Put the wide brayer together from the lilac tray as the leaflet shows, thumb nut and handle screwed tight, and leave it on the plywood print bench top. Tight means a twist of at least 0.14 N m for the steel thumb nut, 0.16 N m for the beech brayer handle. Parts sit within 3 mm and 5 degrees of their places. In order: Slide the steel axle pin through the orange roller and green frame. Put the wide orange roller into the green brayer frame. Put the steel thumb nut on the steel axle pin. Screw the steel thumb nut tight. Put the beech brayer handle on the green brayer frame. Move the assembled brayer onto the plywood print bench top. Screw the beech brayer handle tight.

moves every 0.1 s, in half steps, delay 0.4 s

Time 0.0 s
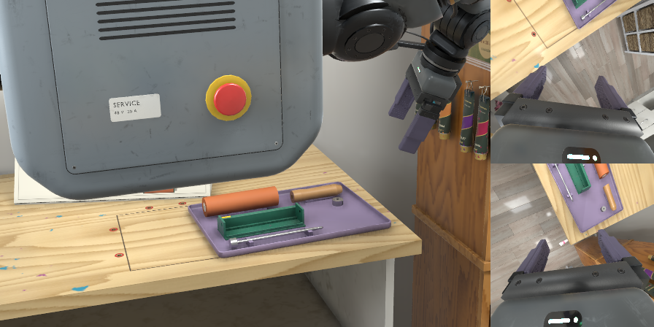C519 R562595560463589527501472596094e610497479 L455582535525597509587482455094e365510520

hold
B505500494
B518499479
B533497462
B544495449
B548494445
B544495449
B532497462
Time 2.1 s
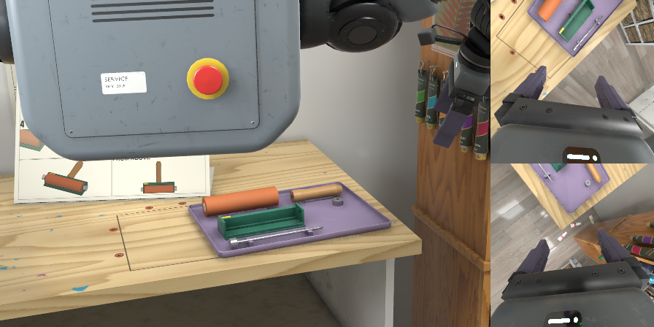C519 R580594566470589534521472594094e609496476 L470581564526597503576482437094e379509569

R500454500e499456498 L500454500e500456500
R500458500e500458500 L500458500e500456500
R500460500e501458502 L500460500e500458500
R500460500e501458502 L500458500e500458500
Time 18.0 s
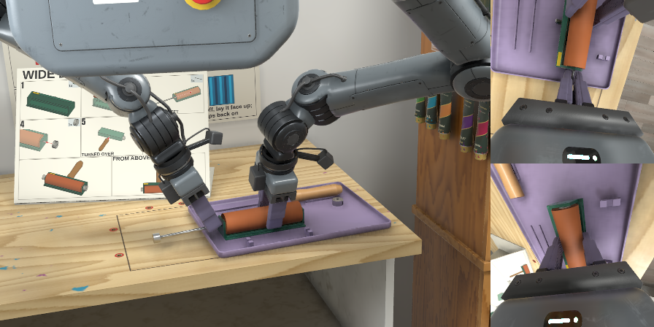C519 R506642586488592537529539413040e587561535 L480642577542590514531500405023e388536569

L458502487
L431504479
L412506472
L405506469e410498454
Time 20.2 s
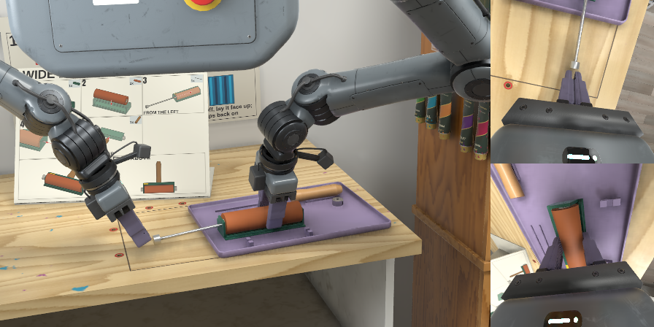C519 R505642586488592537529539413040e587561535 L449643567542590514531500405005e359535554

L568496522
R500498500 L566498521
L564498520
L549498516
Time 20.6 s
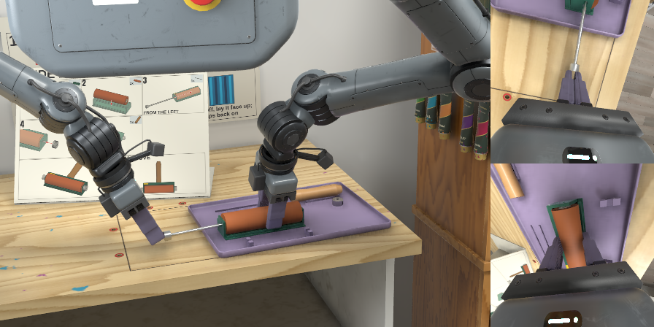C519 R506642586488592537529539413040e587561535 L458643570542590514531500405005e367538559

L531498511
L522500507
L519500507
R500500500 L516500506
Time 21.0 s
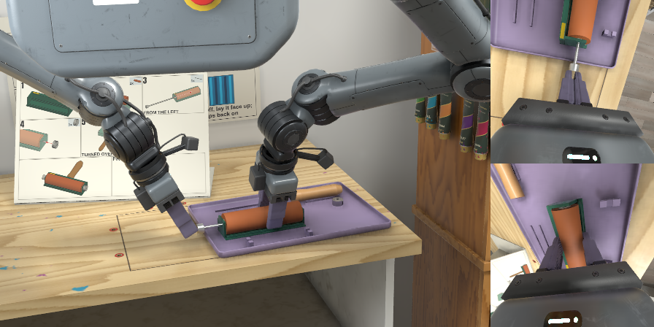C519 R506642586488592537529539413040e587561535 L472643575542590514531500405005e379540564

R500502500 L512500504
R500502500 L507500503
hold
hold
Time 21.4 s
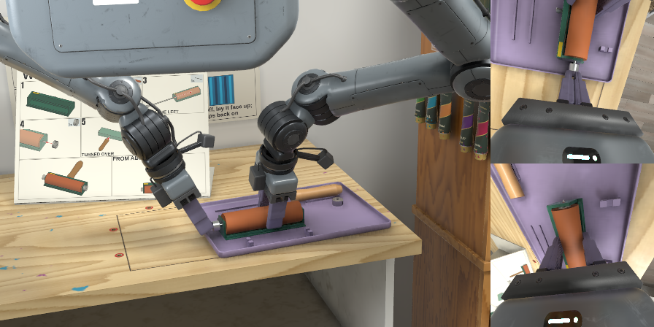C519 R506642586488592537529539413040e587561535 L477643577542590514531500405005e383541565

R497502499499500498510
R497502499499500498508
hold
hold
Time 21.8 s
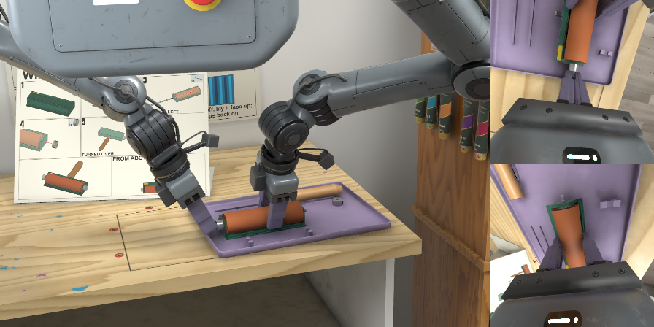C519 R506642587487592537529539413040e588561534 L478643577541590513531500405005e383541565

R499500498
hold
R502498499
R502490496 L497496499
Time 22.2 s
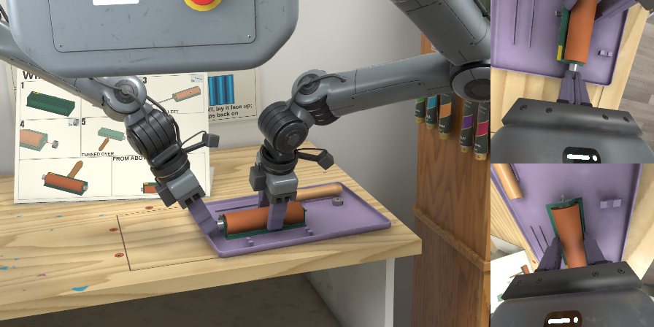C519 R505642586488592537529539412048e587561535 L478643577541590514531500405005e384541566

R504478492500500500485 L494490499500500500540
R512466492499492496500 L496480501500500500540
R521458498498476489500 L499472503500500500540
R537464523494450480500 L510468512500500500540
R554474546492424469500 L522470519500500500540
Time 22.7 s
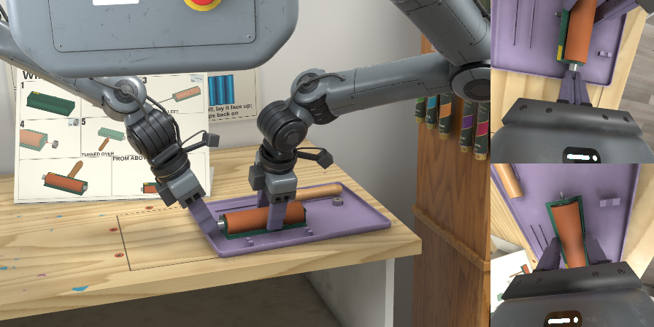C519 R506641586488592537529539412041e588560534 L478642577542590514531500405005e383541566

R563478559490410466500 L532480520498500501540
R565482558486404468500 L534492516499500503528
R564486556485404474500 L538498513
R562488555486406478500 L537502512
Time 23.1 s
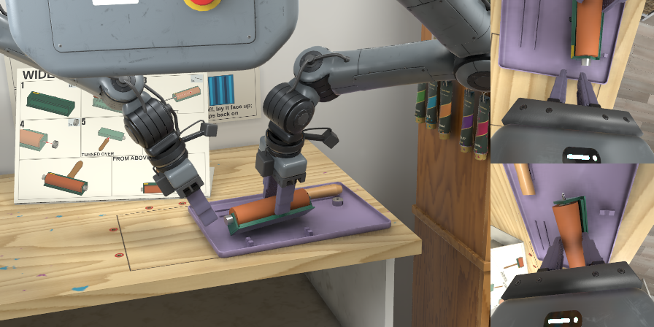C519 R512634588489595530556531423037e590554540 L479636578542590514531500405038e383538567

R557496551486418483500 L530504509
R550508543490430488500 L521502506498500501500
R546518537490440492500
R543522532491448494500 L503500501
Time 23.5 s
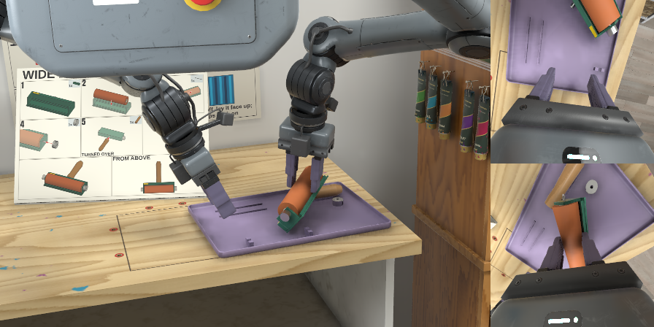C519 R526631600494599514598508480037e588545550 L487634582541590513531500405073e392538570

R531520525492460496500
R521512517495474496500
R515510504495488496500
hold
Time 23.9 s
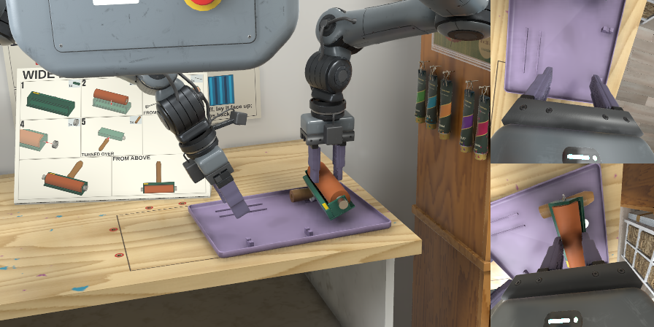C519 R537633609498600504595500531037e584542556 L490635583540591513531500405073e395538570

hold
hold
hold
R500498500
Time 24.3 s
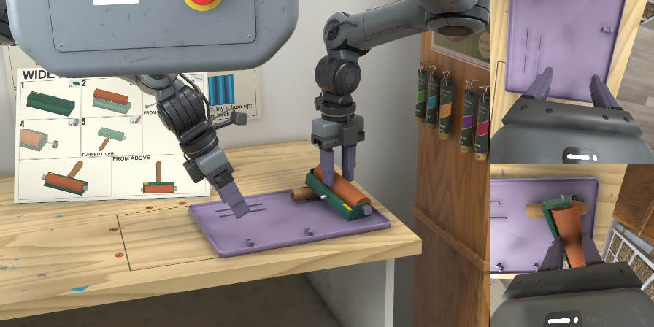C519 R541636612500600500589500546037e582541558 L491635583540591513531500405073e395538570

hold
hold
hold
R500500500500500500515
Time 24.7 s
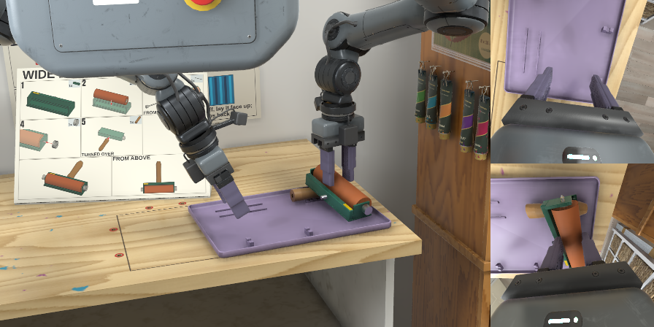C519 R541636612500600500589500546037e582541558 L491635583540591513531500405073e395538570

hold
hold
hold
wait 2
R500502500501500504500
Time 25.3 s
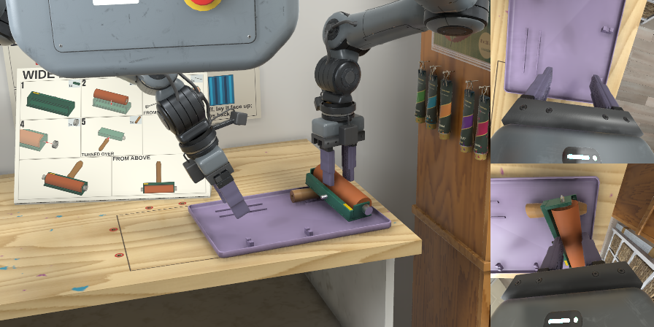C519 R541635612500600500589500546037e582541558 L491635583540591513531500405073e395538570

R498506501499498513500
R497508499499498520500
R497508499497498528500
R498508501498498533500 L500500500
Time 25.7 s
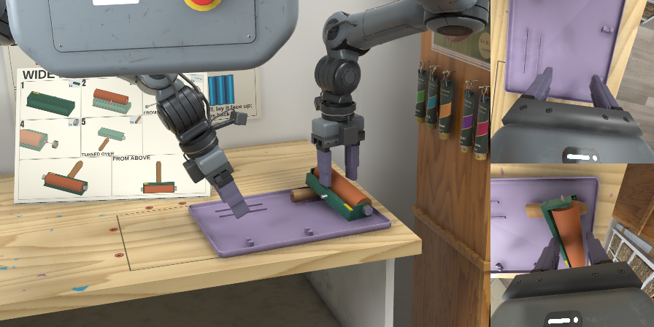C519 R541635612500600500589500546052e583541558 L490635583540591513531500405073e395538570

R498506504498498537500
R499504503499498534500
R499502503500498529500
R498502501499498520500
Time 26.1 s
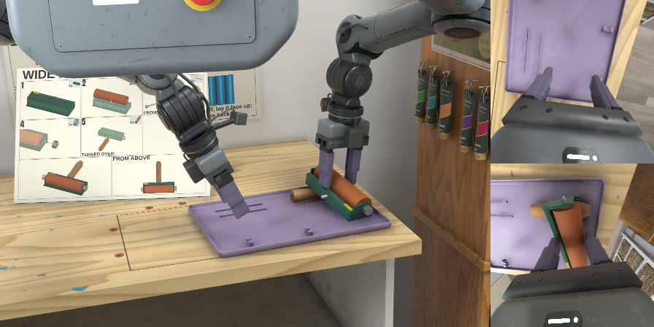C519 R541637612482598498586516548052e586542554 L491635583540591513531500405073e395538570

hold
R498500501501500502500
hold
hold
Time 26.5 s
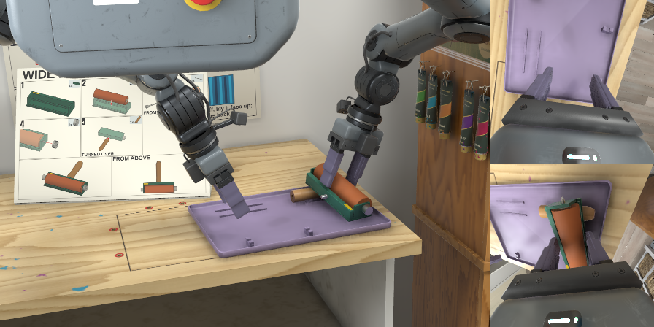C519 R540638613460592497579536549052e588543552 L491635583540591513531500405073e395538570

hold
R500500500500500500481
hold
hold
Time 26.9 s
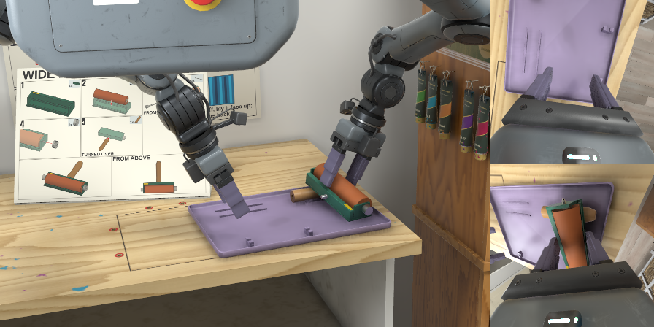C519 R540638613458591497579538549052e588543551 L491635583540591513531500405073e395538570

hold
hold
hold
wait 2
R500494500496500498500 L492500498500500500460
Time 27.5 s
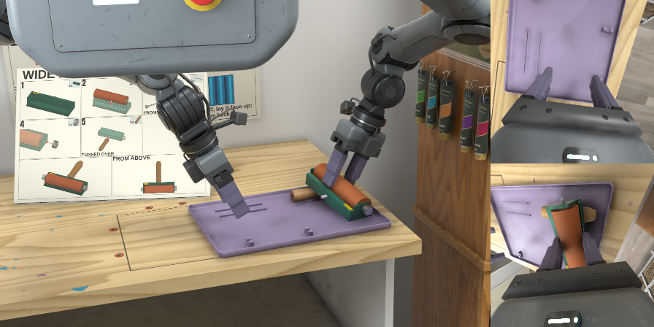C519 R540638613458591497579538549040e588543551 L491635583540591513531500405073e395538570

R499486498491500497500 L481500493500500500460
R497474499486504493500 L469500489500500500460
R493466497483510489500e488478525 L461500488500500500460
R482470488485528488500e508480504 L459502489500500500460
R470480477488550489500e524498479 L460506486500500500468
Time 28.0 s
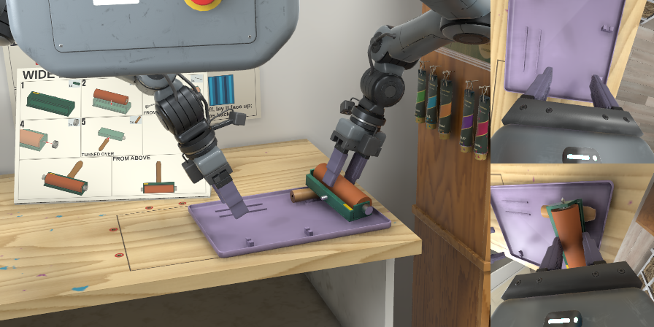C519 R540637613459591494579538548040e587543553 L489635582540591513531500405069e393538570

R462494465492568488500 L467516483502500499500
R453498462497580492500 L475524483
R450498461499584496500 L478528485
R450498461500586500500 L482526488501500497500
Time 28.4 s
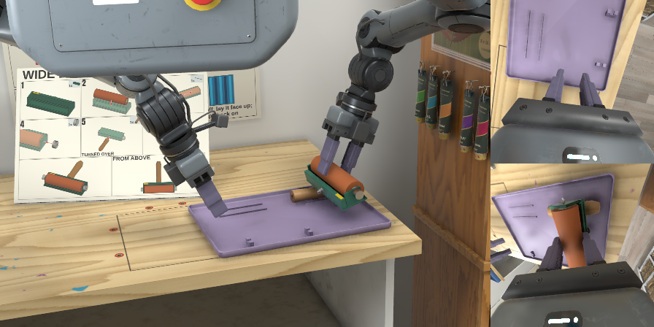C519 R536631610466594492590535525040e588540553 L480635579540591513531500405027e384537568

R450496461503586505500 L487520492
R450498461503584508500 L491516494
R453502462502576511500 L498508497
R456504467504566509500
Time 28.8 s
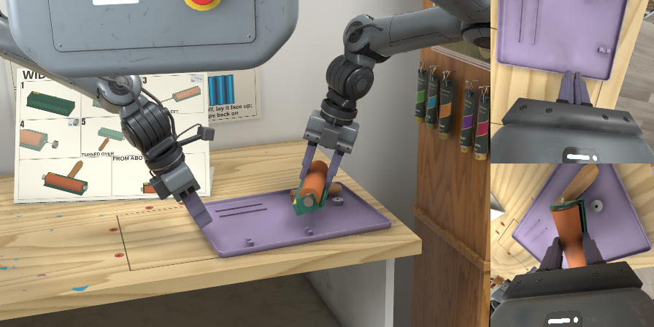C519 R526631602471595512589531466040e595545542 L475641576541590514531500405006e380540565

R460512469503552508500
R462520472501538504500
R466524474501528502500 L501500502
R467522476500524500500
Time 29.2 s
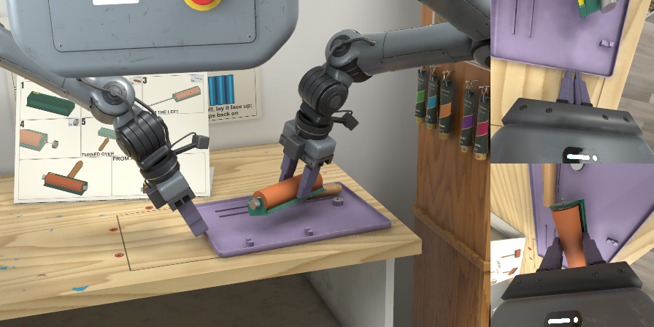C519 R516632593478593530554537424040e595552534 L474643575542590514531500405006e379541564

R475516480500518500500
R485510488501512502500
R495504496
hold
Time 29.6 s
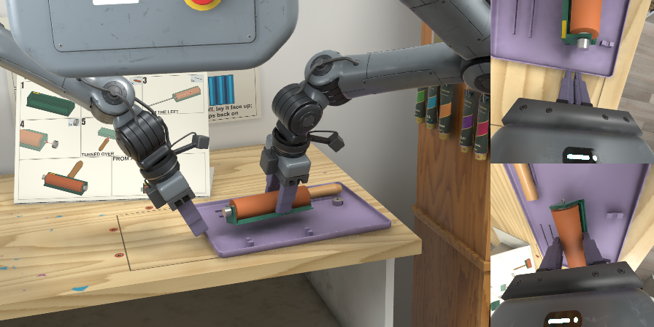C519 R508637587485592536533539414040e590560532 L474643575542590514531500405006e379541564

hold
R500498500
hold
hold
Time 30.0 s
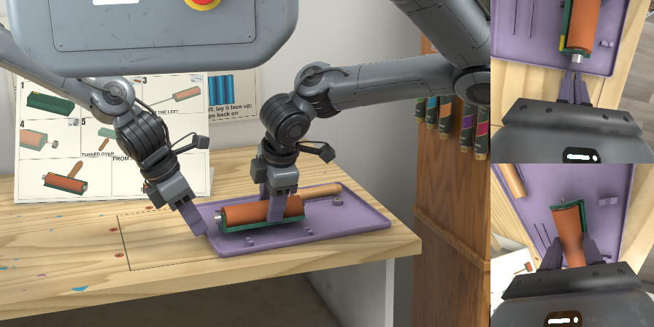C519 R506639586487592537528539412040e588562532 L474643575542590514531500405006e379541564

hold
R499500503
R497502507
R499504506
R499506503
R502508496
R503508493
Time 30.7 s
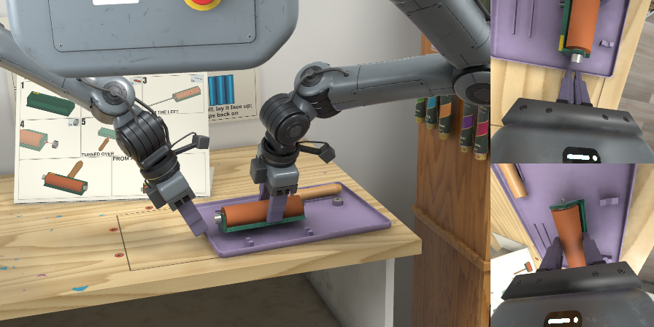C519 R506639586486592537528539412040e588562532 L474643575542590514531500405006e379541564

R503506493 L506500501
R502506496 L511500502
L517500503
R499500498 L517500503
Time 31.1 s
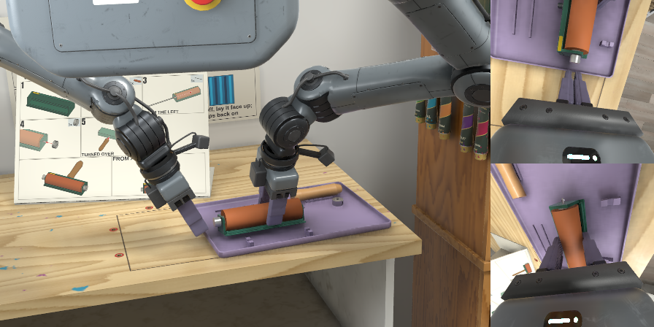C519 R506641586487592537528539412040e588562532 L474643575542590514531500405006e379541564

L514500503
L509500503
L507500503
L509500503
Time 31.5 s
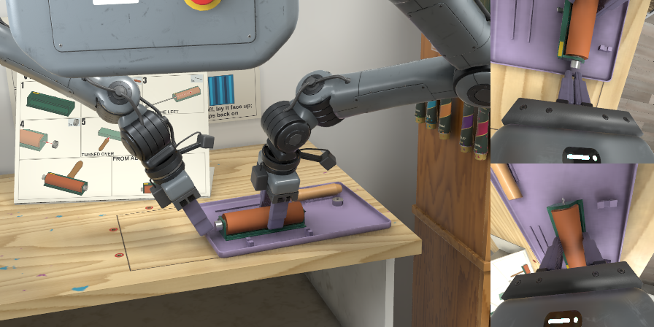C519 R506642586486592537528539412040e588562531 L477643576542590514531500405006e382542565

hold
hold
hold
hold
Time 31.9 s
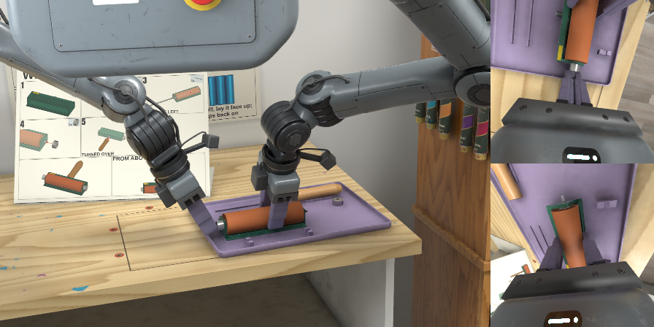C519 R506642586487592537528539412040e588562531 L478643576541590514531500405006e384542565

hold
R496500498498500501510
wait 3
R500502500
hold
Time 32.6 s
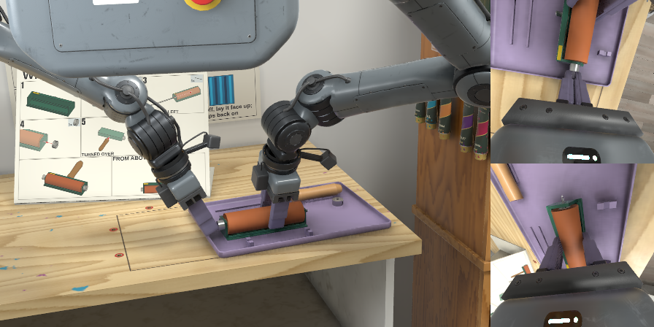C519 R507642586487592537528539412040e588562531 L478643576541590514531500405006e384542565

R501494497 L497496499
R503482493 L496492498
R507472493501494497500 L496484501500500500540
R516462495500484493500 L497476502500500500540
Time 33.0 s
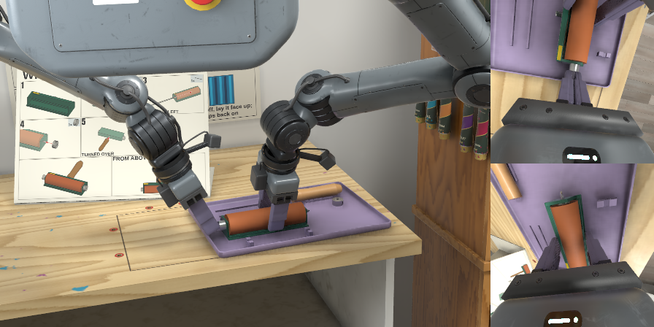C519 R506642586487592536527539412050e588562531 L479643577542590514531500405006e384542565

R531462511496464483500 L504470509500500500540
R546474534492436474500 L516468513500500500540
R559482552491416468500 L525474517500500500540
R562486557490406466500 L533486517498500501540
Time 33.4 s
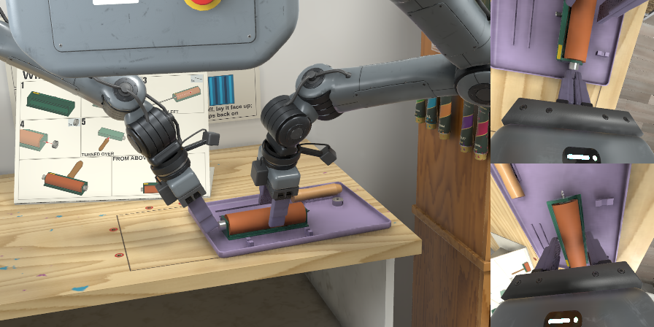C519 R507638584487592536531538413050e590560532 L478640576542590514531500405006e382540565

R562488557486404468483 L536496515499500503537
R562490557485404474500 L539500512
R559496552486410478500e486452552 L533502510
R554506546487422484500e487458545 L524502508498500501500
